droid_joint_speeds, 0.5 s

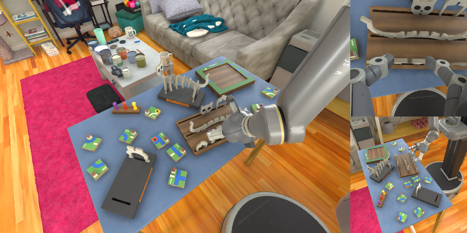R joints -5 34 25 142 65 -47 76, 494 138 111, 57 -8 -82, -11 -99 2, 53, tips 0 -38 175, 30 114 166, 0 38 177, -30 114 166. Torso joints 787. Camera 255 455 638, 56 -29 -77, -50 -86 -4

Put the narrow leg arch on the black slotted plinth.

[0.03, -0.50, 0.06, 0.04, 0.08, 0.56, -0.68, 0.75, 0.000, 0.000, 0.000, 0.000, -0.022, 0.013, 0.000, 0.000, 0.000, 0.000, -0.022, 0.013, -0.001]
